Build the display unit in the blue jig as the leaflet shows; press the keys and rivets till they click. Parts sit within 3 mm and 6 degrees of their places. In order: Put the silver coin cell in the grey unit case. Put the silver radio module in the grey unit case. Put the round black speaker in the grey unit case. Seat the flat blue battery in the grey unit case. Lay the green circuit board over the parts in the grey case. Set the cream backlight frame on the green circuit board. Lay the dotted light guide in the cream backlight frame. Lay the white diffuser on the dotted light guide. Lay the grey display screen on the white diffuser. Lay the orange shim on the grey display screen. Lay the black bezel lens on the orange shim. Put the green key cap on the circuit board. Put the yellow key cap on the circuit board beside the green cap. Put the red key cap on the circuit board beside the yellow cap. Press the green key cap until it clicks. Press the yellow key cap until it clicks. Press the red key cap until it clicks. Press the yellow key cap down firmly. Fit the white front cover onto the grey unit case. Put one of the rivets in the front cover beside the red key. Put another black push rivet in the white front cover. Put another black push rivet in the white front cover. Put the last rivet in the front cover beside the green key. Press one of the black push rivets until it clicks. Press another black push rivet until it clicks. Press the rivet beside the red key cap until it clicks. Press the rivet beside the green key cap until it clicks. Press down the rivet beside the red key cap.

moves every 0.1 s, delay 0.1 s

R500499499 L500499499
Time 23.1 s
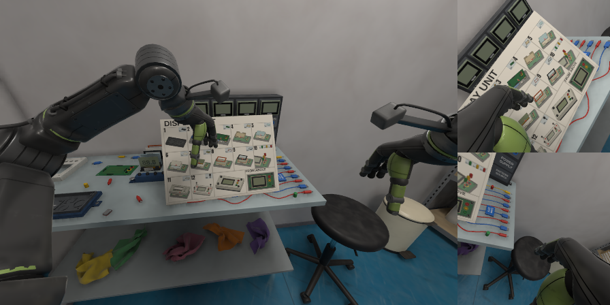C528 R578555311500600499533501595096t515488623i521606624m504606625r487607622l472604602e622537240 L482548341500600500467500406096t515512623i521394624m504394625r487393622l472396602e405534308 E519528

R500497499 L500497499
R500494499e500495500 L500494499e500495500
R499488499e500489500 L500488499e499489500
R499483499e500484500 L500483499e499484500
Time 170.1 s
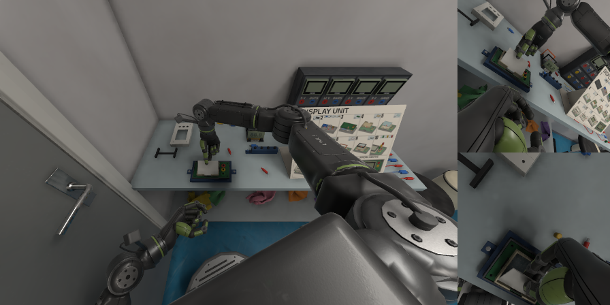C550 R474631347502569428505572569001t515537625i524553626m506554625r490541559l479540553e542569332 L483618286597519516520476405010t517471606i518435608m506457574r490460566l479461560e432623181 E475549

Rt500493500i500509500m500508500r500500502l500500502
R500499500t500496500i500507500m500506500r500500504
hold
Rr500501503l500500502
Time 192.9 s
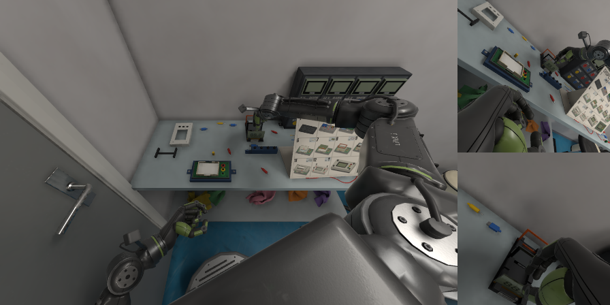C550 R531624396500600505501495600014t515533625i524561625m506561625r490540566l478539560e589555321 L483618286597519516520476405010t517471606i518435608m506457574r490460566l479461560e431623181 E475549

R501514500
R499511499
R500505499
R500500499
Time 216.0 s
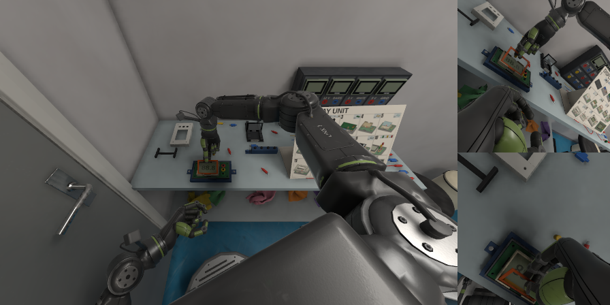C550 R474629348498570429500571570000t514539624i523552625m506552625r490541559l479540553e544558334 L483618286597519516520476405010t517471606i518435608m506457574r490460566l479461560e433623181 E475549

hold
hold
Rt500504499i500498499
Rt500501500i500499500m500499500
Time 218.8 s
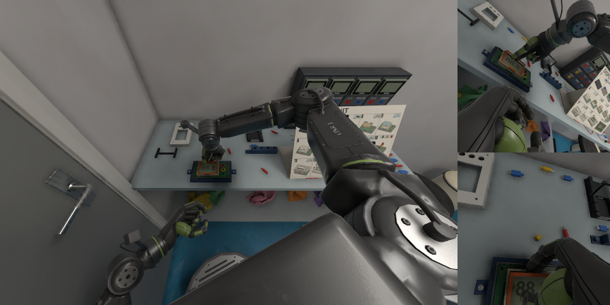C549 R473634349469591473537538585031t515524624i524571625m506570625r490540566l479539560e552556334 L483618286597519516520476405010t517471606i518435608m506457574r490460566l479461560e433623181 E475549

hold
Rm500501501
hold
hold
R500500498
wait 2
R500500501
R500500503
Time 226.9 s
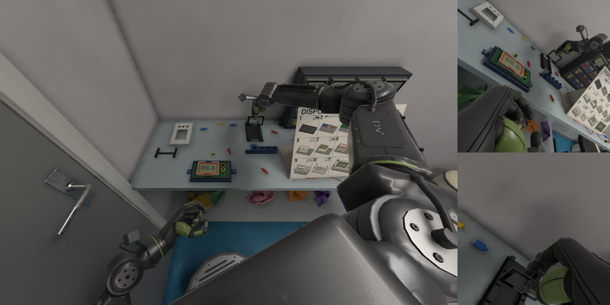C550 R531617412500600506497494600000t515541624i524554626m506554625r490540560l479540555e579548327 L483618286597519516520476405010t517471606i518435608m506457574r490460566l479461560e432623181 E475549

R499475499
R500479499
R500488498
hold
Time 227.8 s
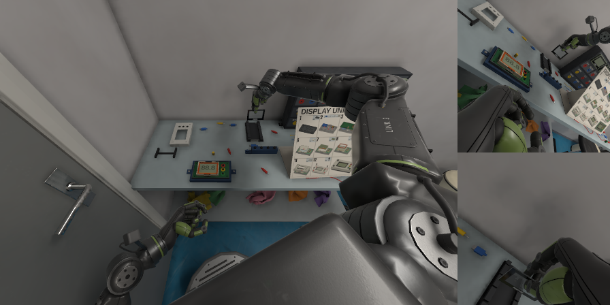C550 R527610409501600500495500600000t515541624i524554626m506554625r490541559l479541554e578545327 L483618286597519516520476405010t517471606i518435608m506457574r490460566l479461560e432623181 E475549

R466499469487494497500e484493506
R462500466486494496500e480496507
R461499464485493496500e476495508
R461499464485493497500e474495508
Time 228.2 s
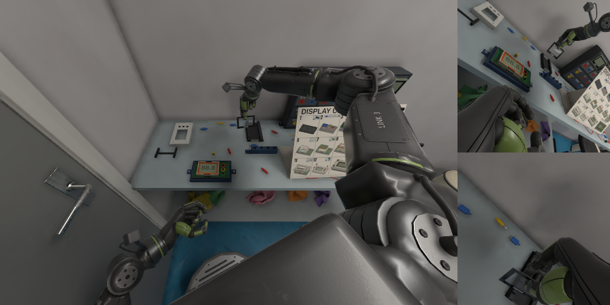C550 R512610393507598480486521597000t515541624i524554626m506554625r490541559l479541554e570542330 L483618286597519516520476405010t517471606i518435608m506457574r490460566l479461560e432623181 E475549

R461499465485493497500
R461499465485493497500
R461500464485493497500
R461500464485493497500
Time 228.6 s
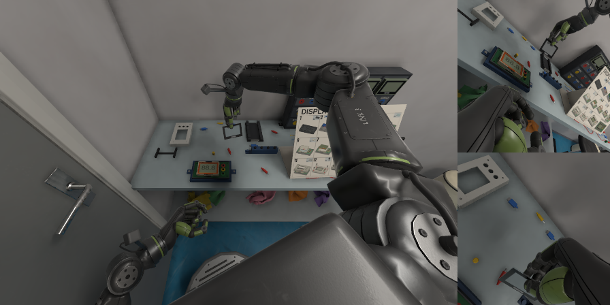C550 R497610379514591462478541589000t515541624i524554626m506554625r490541559l479541554e561541332 L483618286597519516520476405010t517471606i518435608m506457574r490460566l479461560e432623181 E475549

R461500464485493497500e462502504
R461500464485494496500e458502502
R462502465485494496500
R466510469487494498500
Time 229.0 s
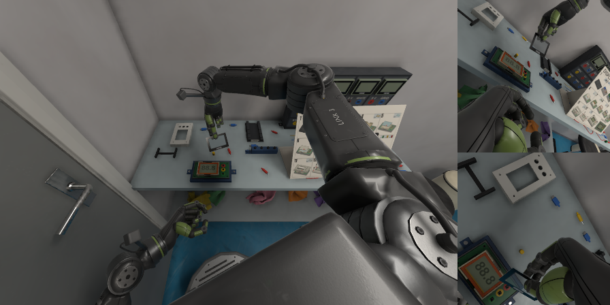C550 R478610361525577442472563572000t515541624i524554626m506554625r490541559l479541554e540544334 L483618286597519516520476405010t517471606i518435608m506457574r490460566l479461560e433623181 E475549

R472519474490495498500
R483526482495498499500
R491530490
R496528495500500500500
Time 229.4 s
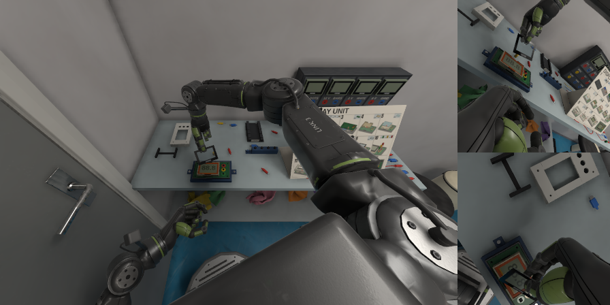C550 R470621352529571436471570565000t515541624i524554626m506554625r490541559l479541554e531552333 L483618286597519516520476405010t517471606i518435608m506457574r490460566l479461560e433623181 E475549

R497523496
R499513497e496504499
hold
hold
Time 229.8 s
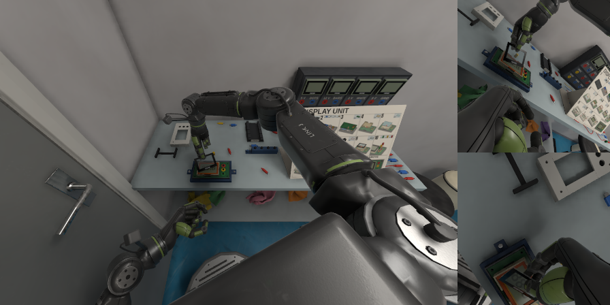C550 R469628351529571436471571564000t515541624i524554626m506554625r490541559l479541554e529556332 L483618286597519516520476405010t517471606i518435608m506457574r490460566l479461560e433623181 E475549

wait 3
R501499500
Rt501506498i499496498m500496498r499501499
R501499500
hold
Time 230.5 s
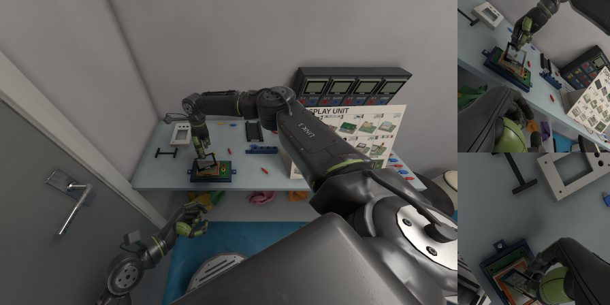C550 R469628352529571436471570565000t515540624i524553625m506554625r490541559l479541554e529555332 L483618286597519516520476405010t517471606i518435608m506457574r490460566l479461560e433623181 E475549

hold
hold
R500501499499500499500
R500502498497501498500
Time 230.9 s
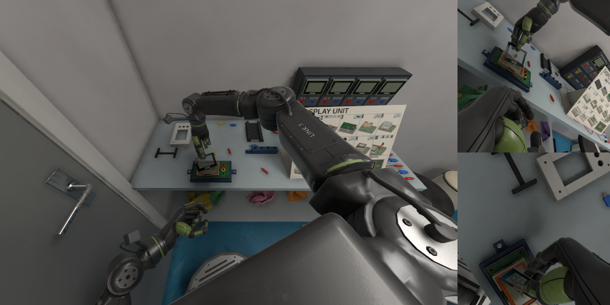C550 R469628352529571436471571565000t515540624i523553625m506554625r490541559l479541553e529555332 L483618286597519516520476405010t517471606i518435608m506457574r490460566l479461560e433623181 E475549

R501502498498502498500
R503502498500504499500
R505501496500509500500
R507500495500513500500
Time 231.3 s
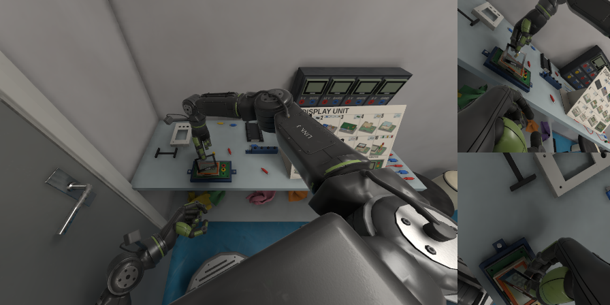C550 R470629351527569433476573564000t515540624i523553625m506554625r490541559l479541553e528557332 L483618286597519516520476405010t517471606i518435608m506457574r490460566l479461560e433623181 E475549

R507499494500515500500
R507499493500515500500
R507499493500515500500
R507499494500514500500
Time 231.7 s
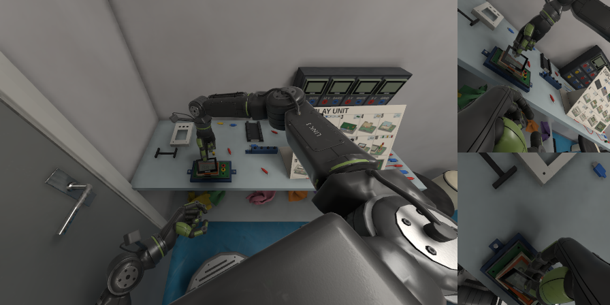C550 R472629348511569428491573568000t515540624i523553625m506554625r490541559l479541553e535556333 L483618286597519516520476405010t517471606i518435608m506457574r490460566l479461560e433623181 E475549

R506499495499511500500
R504499496499508500500
R502499497500504500500
hold
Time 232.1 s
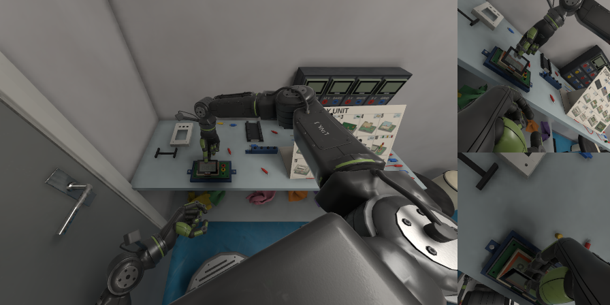C550 R474629347500568427502573568000t515540624i523553625m506553625r490541559l479541553e541555334 L483618286597519516520476405010t517471606i518435608m506457574r490460566l479461560e433623181 E475549

R500500497500500500500
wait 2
Rt501505499i500498499m500498499
Rt500502500i500499500m500499500
Rt500499500i500501500m500501500
Rt500497500i500503500m500503500
Rt500495500i500505500m500505500
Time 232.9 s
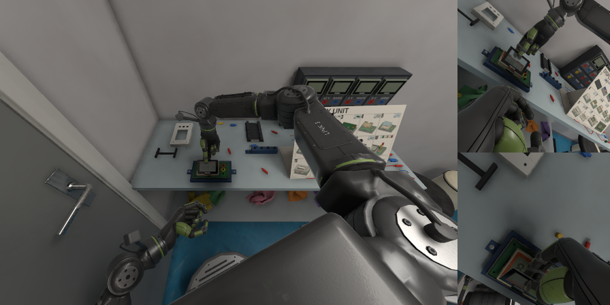C550 R474629347500568427502573568001t515538625i524554625m507555625r490541559l479541553e542555334 L483618286597519516520476405010t517471606i518435608m506457574r490460566l479461560e433623181 E475549

Rt500493499i500507500m500507500r500500502l500499502
Rl500498503
R500498500m500503500
R500498500501501500500t500496500i500504500m500503500r500500502l501499503
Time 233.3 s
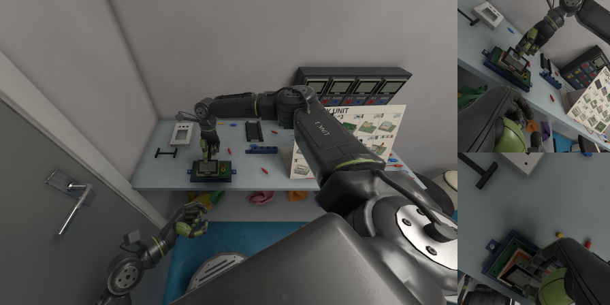C550 R474629347500568427502573568014t515532624i524561625m507561625r490541561l478539556e541555334 L483618286597519516520476405010t517471606i518435608m506457574r490460566l479461560e433623181 E475549

R500498498505504500500r500500502e504493501
R501499497508508500500t500497500i500504500m500503500r500500502
R501499498510510500500r500500502l500500502
R501500499510510500500t500497500i500503500m500503500r500500502
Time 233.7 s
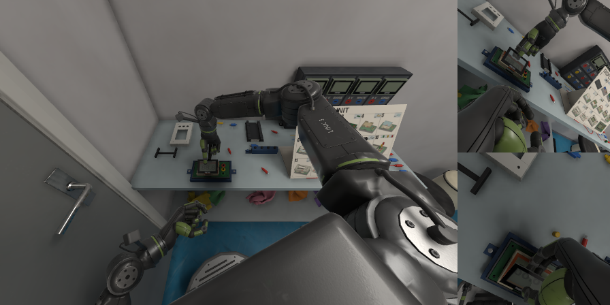C550 R474629347493576435509565575021t515529624i524565625m507565625r490541563l479539558e545552334 L483618286597519516520476405010t517471606i518435608m506457574r490460566l479461560e433623181 E475549

R501501500509510500500r500500502
R501503500509509499500t500497500i500502500m500503500
R500502500509508499500r500499501
R500502499508508500500t500498500i500502500m500502500r500499501e499493500
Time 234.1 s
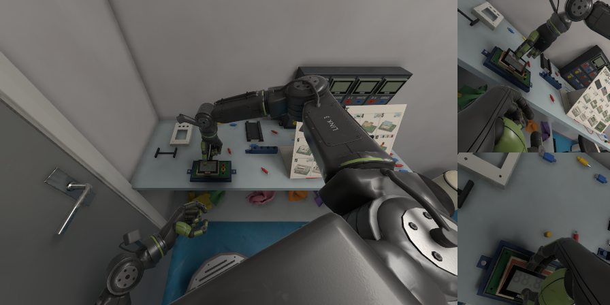C550 R473631347485584448521554582027t515526624i524567625m507568625r490541565l478539559e546549334 L483618286597519516520476405010t517471606i518435608m506457574r490460566l479461560e433623181 E475549

R500502499508508500500
R500502499508508500500t500498500i500502500m500502500
R500502499507507500500i500502500
R500502499506507499500
